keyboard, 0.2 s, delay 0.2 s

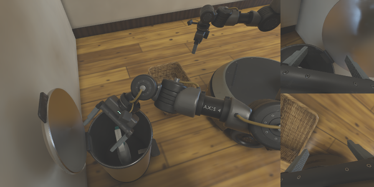R 353 625 844, 0 100 0, 47 0 88, 110. L -133 467 190, -68 59 -45, -72 -40 57, 107. Camera 902, -1 80 60, 100 2 0

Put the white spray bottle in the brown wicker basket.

L> d16 f27 w28 i2 q3 l9 z3
